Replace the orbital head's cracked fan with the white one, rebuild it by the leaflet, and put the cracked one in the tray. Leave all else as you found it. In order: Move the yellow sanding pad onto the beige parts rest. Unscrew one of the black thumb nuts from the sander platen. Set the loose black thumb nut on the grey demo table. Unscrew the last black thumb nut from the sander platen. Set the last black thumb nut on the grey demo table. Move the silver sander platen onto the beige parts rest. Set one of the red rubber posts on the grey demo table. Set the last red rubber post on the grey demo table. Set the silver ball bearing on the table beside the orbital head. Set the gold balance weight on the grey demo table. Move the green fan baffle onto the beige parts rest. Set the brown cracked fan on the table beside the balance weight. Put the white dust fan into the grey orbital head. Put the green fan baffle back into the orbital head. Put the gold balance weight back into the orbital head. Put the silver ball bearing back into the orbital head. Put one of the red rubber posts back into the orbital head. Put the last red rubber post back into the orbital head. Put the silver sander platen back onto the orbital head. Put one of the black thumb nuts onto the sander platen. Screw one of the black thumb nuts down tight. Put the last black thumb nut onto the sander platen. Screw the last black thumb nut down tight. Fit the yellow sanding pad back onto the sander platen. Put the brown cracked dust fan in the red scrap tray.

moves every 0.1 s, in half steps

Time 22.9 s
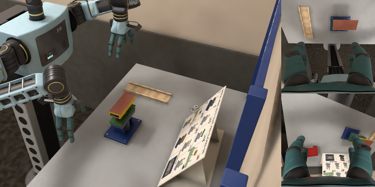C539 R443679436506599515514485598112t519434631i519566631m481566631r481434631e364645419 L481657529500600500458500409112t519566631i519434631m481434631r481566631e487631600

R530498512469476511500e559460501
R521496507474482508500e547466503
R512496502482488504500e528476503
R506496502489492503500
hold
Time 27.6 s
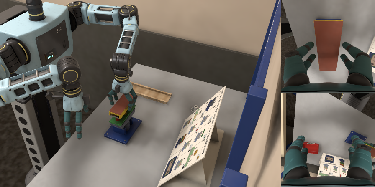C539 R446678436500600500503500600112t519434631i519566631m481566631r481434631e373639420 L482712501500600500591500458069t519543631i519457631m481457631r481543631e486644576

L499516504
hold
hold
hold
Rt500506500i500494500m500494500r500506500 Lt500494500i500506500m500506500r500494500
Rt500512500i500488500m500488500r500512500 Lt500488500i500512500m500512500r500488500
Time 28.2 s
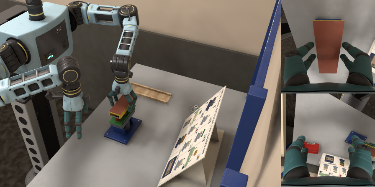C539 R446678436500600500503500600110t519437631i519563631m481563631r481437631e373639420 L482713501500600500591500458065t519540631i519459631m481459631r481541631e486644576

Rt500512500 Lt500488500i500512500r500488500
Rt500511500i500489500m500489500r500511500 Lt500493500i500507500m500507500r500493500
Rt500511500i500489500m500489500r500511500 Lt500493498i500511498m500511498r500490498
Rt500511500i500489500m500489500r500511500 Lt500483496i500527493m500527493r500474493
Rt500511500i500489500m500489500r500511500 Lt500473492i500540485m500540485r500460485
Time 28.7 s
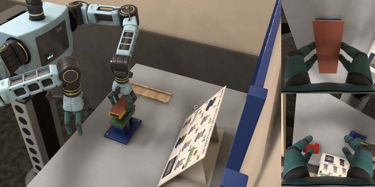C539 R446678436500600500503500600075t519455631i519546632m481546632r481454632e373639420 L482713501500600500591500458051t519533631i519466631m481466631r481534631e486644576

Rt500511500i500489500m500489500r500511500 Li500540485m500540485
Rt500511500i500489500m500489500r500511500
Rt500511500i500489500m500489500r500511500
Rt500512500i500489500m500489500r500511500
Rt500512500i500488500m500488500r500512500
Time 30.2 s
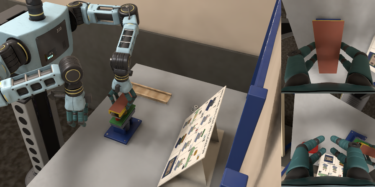C539 R448679439500600500503500600016t519483631i519515630m481515630r481485630e375639420 L482709501500600500591500458050t519533630i519467631m481467631r481533631e486642576

R541534579 L503436524
R554540596 L509446556
R559544606 L515464589
R562548611 L520480618
R561548615 L522492638500502500500
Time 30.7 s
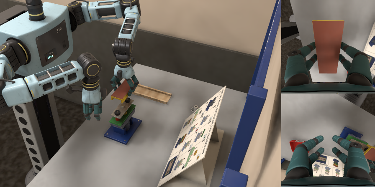C539 R459687458499600500503500600021t519481631i519519631m481519631r481481631e390639422 L484700515500600499591499458050t519533630i519467631m481467631r481533631e488638589

R561548615e599500539 L523500647
R561548613 L522510649
R562550611501502498500 L523526647e473514639
R561550609 L522544642e464520627
R554550598 L519564633
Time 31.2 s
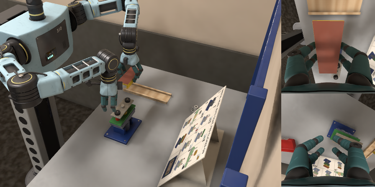C539 R472697480499600500504501600021t519481631i519519631m481519631r481481631e410640432 L489704544500600499590499457050t519533630i519467631m481467631r481533631e484640618

R544552582 L518580624
R528550556 L515590619
R515546532 L515596614
R506532515 L513596612
L514596604503500499500
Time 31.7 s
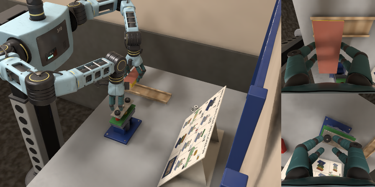C539 R477706490499600500504500600021t519481631i519519631m481519631r481481631e419644440 L493723567500600499590500457050t519533630i519467631m481467631r481533631e474648638

L512590584
L507584561
L503578537
R497502497 L500574519
L499566508e513508487
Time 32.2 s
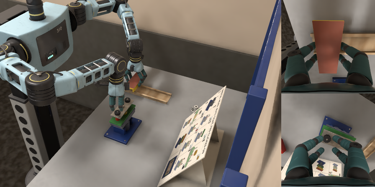C539 R477706490500600500504500600021t519481631i519519631m481519631r481481631e420644440 L495739578500600500590500457050t519533630i519467631m481467631r481533631e469652643

L499556504
L497536501
hold
hold
hold
hold
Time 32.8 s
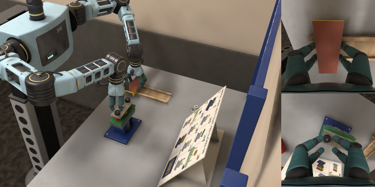C539 R477706490500600500504500600021t519481631i519519631m481519631r481481631e419644440 L495745578500600500590500457050t519533630i519467631m481467631r481533631e471653641

hold
R497502497 L497502497
L497502495
R497502495
R497502497
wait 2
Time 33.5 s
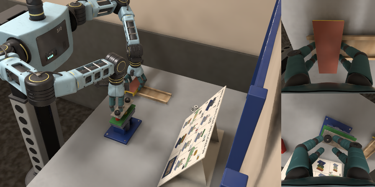C539 R477706490500600500504500600021t519481631i519519631m481519631r481481631e419644439 L494745578500600500590500457050t519533630i519467631m481467631r481533631e471653641

R496512499500538500500t500503500i500497500m500498500r500502500 L496500499t500479495i500532490m500532490r500468490
R497524497500572500500t500506498i500490497m500490497r500510497 Lt500492499i500513498m500513498r500487498
R497536497500584500500t500502500i500498500m500498500r500502500 L498498499t500501500i500499500m500499500r500501500
R497540497501572498500t500508497i500487495m500487495r500513495 L498496499t500503500i500497500m500497500r500503500
R498536499501544498500t500499501i500503501m500503501r500497501 L499482497t500505500i500495500m500495500r500505500
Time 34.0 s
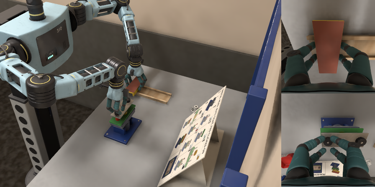C539 R477711489500600500545500589007t519487630i519511629m481511629r481489629e419646439 L495744578500600500590500457055t519536631i519464631m481464631r481536631e471653641

R496530499501522498500 L501464496t500509500i500492500m500492500r500509500
L509438491
L520418484t500505500i500495500m500495500r500505500
L537406472i500498500m500498500
Rt500498501 L548404463
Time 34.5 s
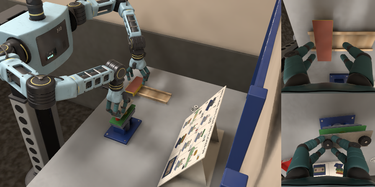C539 R477714489500600500550500587014t518485631i519515631m481516631r481484631e419648439 L499730575500600500590499457070t519543631i519457631m481457631r481543631e470651642

L554410459
Ri500501501 L551420460e529470463
R498506499500500500500 L538438468
L527456477
Rt500498501 L515474486
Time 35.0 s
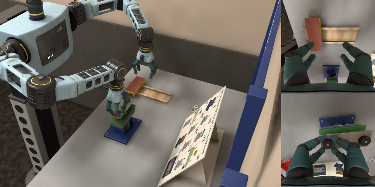C539 R477714489500600500550500586014t518485631i519515631m481516631r481484631e420648440 L508716569500600500590500457070t519543631i519457631m481457631r481543631e475646636

R496506499t500497501 L506488494
hold
Ri500502501
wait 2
R496504499t500504500i500496500m500496500r500504500
R496500499
Rt500505500i500495500
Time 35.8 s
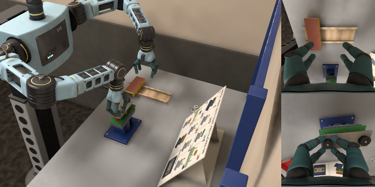C539 R477714489500600500550500586011t518487631i519513631m481514631r481486631e419648439 L508715568500600500590500457070t519543631i519457631m481457631r481543631e475645636

R496500499500492500500t500505500i500495500m500496500r500504500
R496500499500454500500t500505500i500495500m500496500r500504500
R496500499500408500500t500505500i500495500m500496500r500504500
R496500499500374500500t500505500i500495500m500496500r500504500
R498500499500358500500i500496500m500496500r500504500
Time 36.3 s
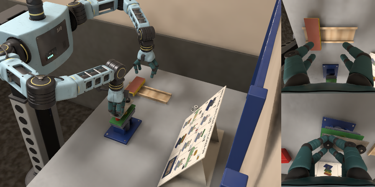C539 R476713489500600500514500599000t519494631i519508632m481509631r481491631e419648439 L508715568500600500590500457070t519543631i519457631m481457631r481543631e475645636

R498502499500354500500i500500499m500496501r500502501
R498502499500352500500t500502499i500495498m500498499r500503499
R498502499501350498500t500506497i500489495m500493496r500509496e500494500 Le500500500
R498502499501350498500t500510495i500482492m500487493r500514493
R498500499501350498500t500511494i500481490m500485492r500516491
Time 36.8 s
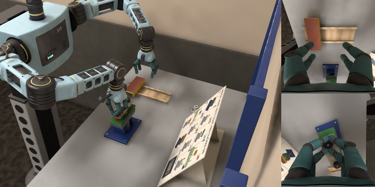C539 R476714489500600500422500563000t519496631i519508632m481506630r481494631e419648439 L508715568500600500590500457070t519543631i519457631m481457631r481543631e475645636

R499500497500352500500i500481491
R499500497500352500500t499510495r500514493
R498500499500352500500
R498500499501350498500
R498500499501350498500
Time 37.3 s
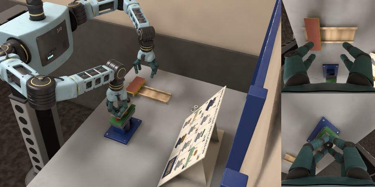C539 R476713489499600500406500465000t519496630i519507632m481506630r481494630e419648439 L508715568500600500590500457070t519543631i519457631m481457631r481543631e475646636

R498500499501350498500
R498500499500352500500e500496500
R498500499500352500500
R498500499500350500500
R498500499501350498500
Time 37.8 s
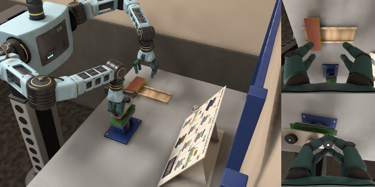C539 R476713489500600500483500401000t519496630i519507632m481506630r481494630e419648439 L508715568500600500590500457070t519543631i519457631m481457631r481543631e475645636

R498500499501350498500
R498500499500352500500
R498500499500352500500
R498500499500352500500
R498500499500350500500e502494501
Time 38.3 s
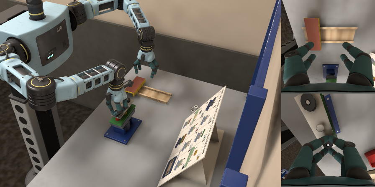C539 R477713489500600500577500436000t519496630i519507632m481505630r481494630e419649439 L508715568500600500590500457070t519543631i519457631m481457631r481543631e475645636

R498500499500350500500
R498500499500350500500
R498500499500352500500
R498500499500358500500
R496500499500398500500
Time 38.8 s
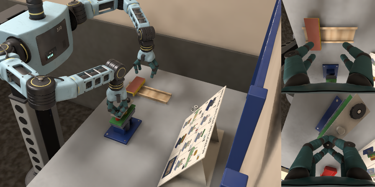C539 R477713489500600500594500533000t519496630i519507632m481505630r481494630e419648439 L508715568500600500590500457070t519543631i519457631m481457631r481543631e475645636

R496502499500442500500
hold
hold
hold
hold
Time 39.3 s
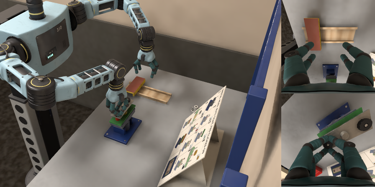C539 R477713489500600500583500556000t519496630i519507632m481505630r481494630e419648439 L508715568500600500590500457070t519543631i519457631m481457631r481543631e475645636

R498500499500546500500t499508496i500484492m500488494r500512494
R498500499500592500500t499501498i500493495m500496497r500504497
R498500499500628500500t499492500i500504499m500506500r500495500
R496500499500642500500t500490501i500508500m500509501r500491501e502494501
R496500499500646500500t500492501
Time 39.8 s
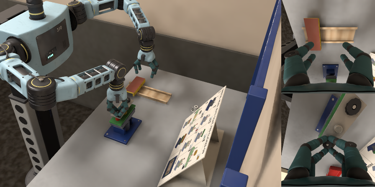C539 R477713489500600500600500501002t519490630i519509630m481510630r481493629e419649439 L508716568500600500590500457070t519543631i519457631m481457631r481543631e475645636

R494500500500648500500t500494501m500505501r500491502
R496502501501650498500r500496501
R498502499501650498500t500499500
R498502499500650500500
R498502499500648500500t500501500e501494503 Le501500498
